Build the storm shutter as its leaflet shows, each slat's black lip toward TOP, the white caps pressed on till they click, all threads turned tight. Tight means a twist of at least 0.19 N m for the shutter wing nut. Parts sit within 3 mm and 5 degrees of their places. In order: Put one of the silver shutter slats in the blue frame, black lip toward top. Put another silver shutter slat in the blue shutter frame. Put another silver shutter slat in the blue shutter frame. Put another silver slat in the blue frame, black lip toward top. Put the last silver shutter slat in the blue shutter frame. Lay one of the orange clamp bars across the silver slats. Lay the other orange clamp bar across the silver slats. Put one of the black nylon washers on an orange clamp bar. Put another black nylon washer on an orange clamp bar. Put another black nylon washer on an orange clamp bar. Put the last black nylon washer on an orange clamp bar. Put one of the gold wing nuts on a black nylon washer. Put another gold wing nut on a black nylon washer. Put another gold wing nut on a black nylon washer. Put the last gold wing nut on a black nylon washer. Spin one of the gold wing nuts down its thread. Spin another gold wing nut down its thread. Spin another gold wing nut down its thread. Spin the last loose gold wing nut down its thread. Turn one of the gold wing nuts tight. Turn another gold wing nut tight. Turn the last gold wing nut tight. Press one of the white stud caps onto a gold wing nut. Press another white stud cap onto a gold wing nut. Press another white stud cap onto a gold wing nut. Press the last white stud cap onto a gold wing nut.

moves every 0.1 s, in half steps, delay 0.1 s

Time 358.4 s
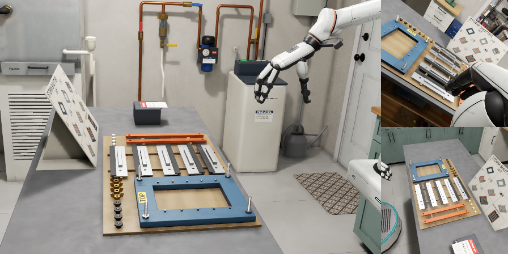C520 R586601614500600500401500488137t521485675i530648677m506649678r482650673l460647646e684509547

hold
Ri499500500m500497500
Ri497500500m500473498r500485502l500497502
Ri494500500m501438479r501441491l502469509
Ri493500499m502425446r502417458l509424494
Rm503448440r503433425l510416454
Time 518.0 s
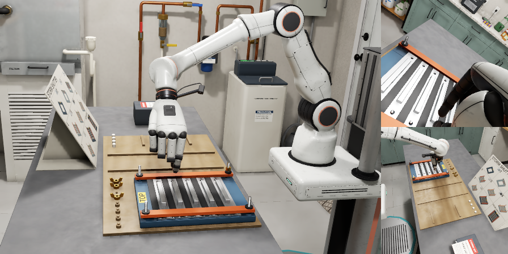C520 R494640548502600497514497401000t522552675i523580676m509562601r486557590l470556581e578535608

R402504462495498503500r500500503l500500502
R402504462t500498500l501500501
R408504465495498503500
R419504471
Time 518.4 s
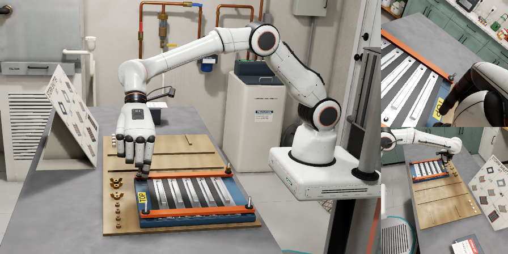C520 R472642540502600495515495401006t521547677i522586678m509562605r486557594l470556584e560550602

R425502473497498504500
R439502477
R454506482
R462506485495500503500
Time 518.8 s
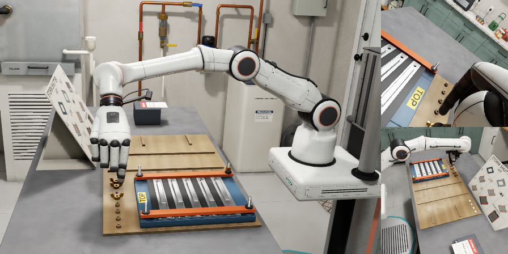C520 R457644534502600495517494402006t521547676i522586678m509562605r486557594l470556585e546569598

R465508487
R475510492
R486508496
hold
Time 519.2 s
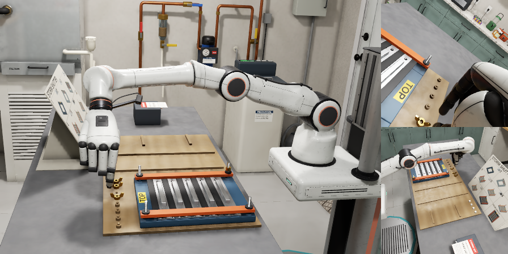C520 R451646531502600493517493402006t521547676i522586678m509562605r486557594l470556585e539586596

hold
hold
R502498502500498500500
hold
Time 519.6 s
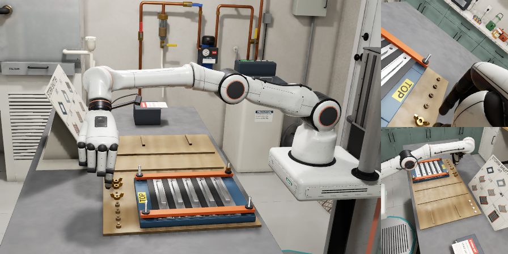C520 R450646531501600493518493402006t521547676i522586678m509562605r486557594l470556585e538590596

R504500503500500500500
hold
hold
R504504501
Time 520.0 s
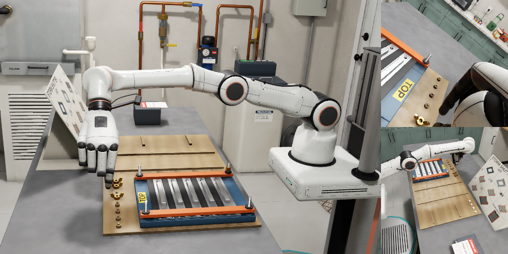C520 R450646531501600493518493402006t521547676i522586678m509562605r486557594l470556585e538589596

R508510501
R514518502
R516524504500498500500
R512526502
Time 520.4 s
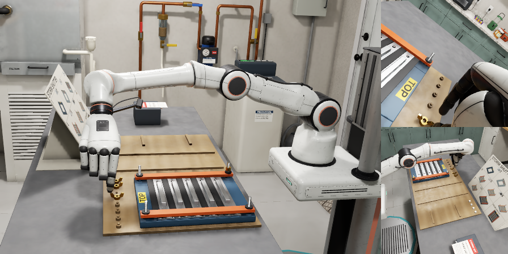C520 R452650531502600493518493402006t521547676i522586678m509562605r486557594l470556585e540584596

R506524503
R504520503
R504516503
R502510502
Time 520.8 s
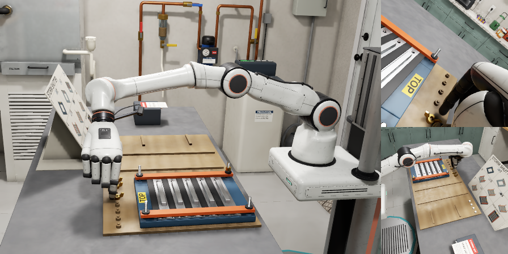C520 R453655531502600493519493402006t521547676i522586678m509562605r486557594l470556585e540583596

R502504502
R502502502
hold
Rt500502500i500497500
Rt500504500i501495500
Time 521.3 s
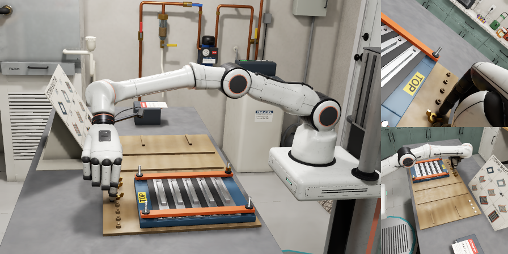C520 R453656531502600493518493402006t521547676i522586678m509562605r486557594l470556585e540583596

Ri501494500
Rt500504500i501494500
Rt500504500i501494500
Rt500504500i501494500
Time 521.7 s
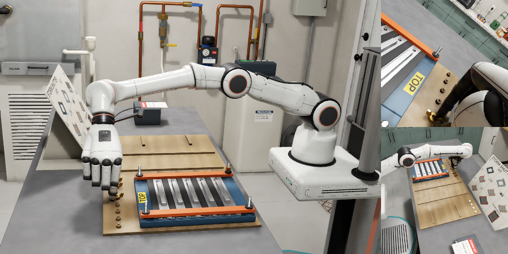C520 R453656531502600493519493402000t522551677i523580679m509562605r486557594l470556585e540583596

Rt500504500
Rt499500500i500498499
Rt500505498i500494497m500500499r500500499l500500499
Rt501509497i502490496m500500496r500500496l500500496
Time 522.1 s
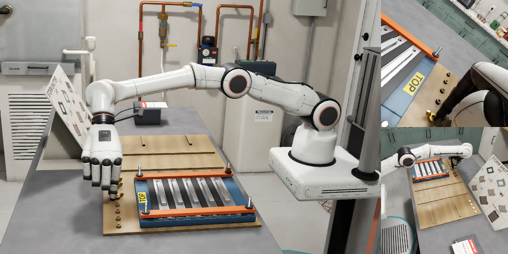C520 R453656531502600493519493402000t522553677i524576679m509562605r486557594l470556585e540583596

Rt501513496i502487496m500499495l501500496
Ri502488496m500500495r500500496l501501496
Rm500500495r500500496l501501496
Rm500500496r500500496
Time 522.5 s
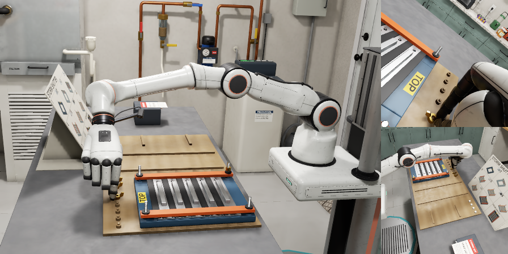C520 R453656531502600493519493402000t521554676i524574678m509562599r486557589l470557580e540583596

Rm500500496r500501496l500501497
R502496502m500500496r500501496l500501497
R502488500m500500496r500501496l500501497
R505478497m500500496r499501496l500501497
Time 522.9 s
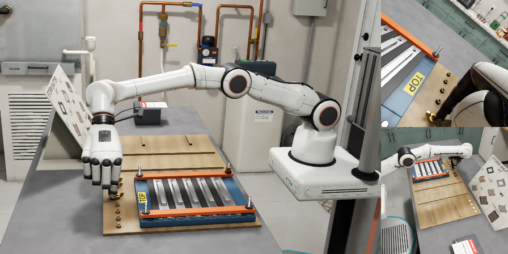C520 R453656531502600493518493402000t521554676i524574678m509562594r486558584l470558575e540583596

R514462484
R527450465m500502498r499502498l500501498
R540448441
R551452424
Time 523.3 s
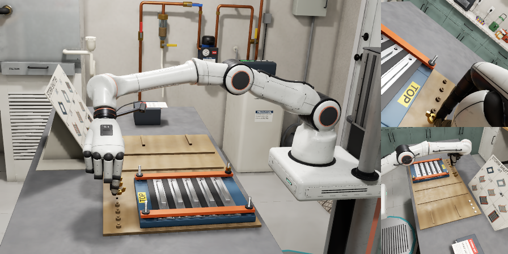C520 R456649527502600493518493402000t521554676i524574678m509562590r486559580l469559573e542579594

R556452417m500501499r500502499
R556452417
R551460424
R543470435498502500500
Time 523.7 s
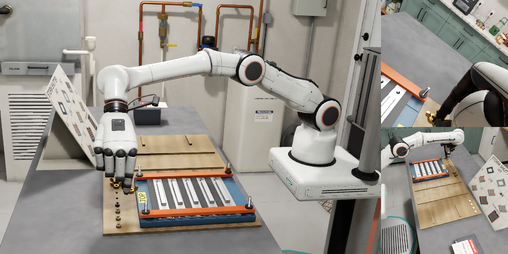C520 R467639509502600494518494402000t521554676i524574678m509564589r486561579l469559572e549570587

R530484458
R515494480
R505498495
hold
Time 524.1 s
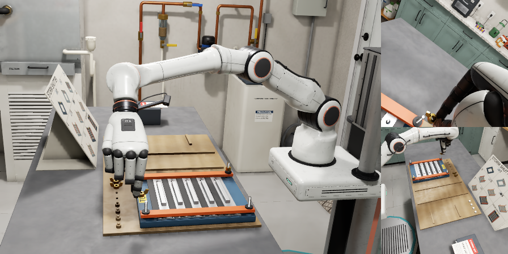C520 R473636499501600494518493402000t521554676i524574678m509564589r486561579l469559572e553567583

hold
hold
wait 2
R503498505
hold
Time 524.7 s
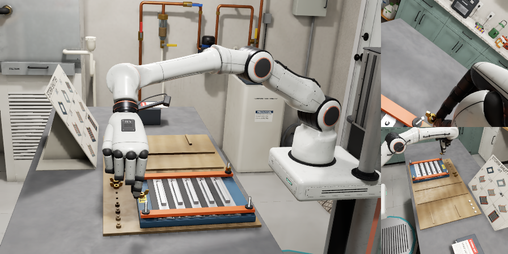C520 R473636498502600493518493402000t521554676i524574678m509564589r486561579l469559572e553567583

hold
hold
R509500505
R517504508
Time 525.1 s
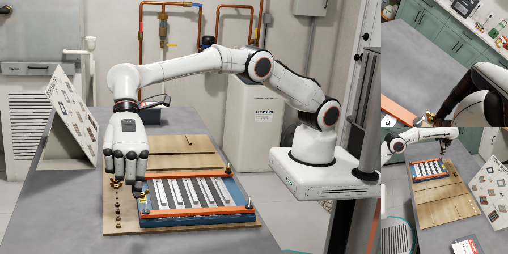C520 R474636499502600493518493402000t521554676i524574678m509564589r486561579l469559572e554566584

R517506506
R514508504
R506508501
R502506498t502513496i502490496
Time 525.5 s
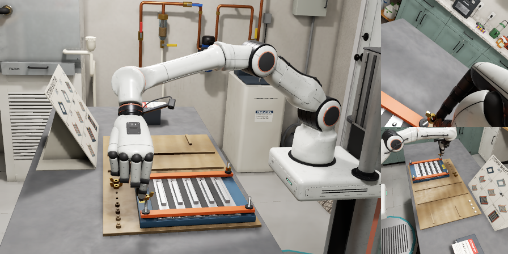C520 R477638499502600493518493402000t521554676i524574678m509564589r486561579l469559572e556563585

R500506498
R500506500
R502504502
R502504502
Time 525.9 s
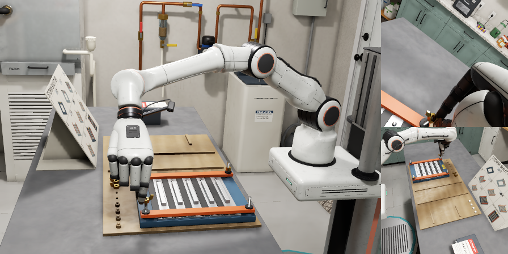C520 R476640499502600493518493402000t522555676i524575678m509564589r486561579l469559572e555564584

hold
hold
R502498502
hold
hold
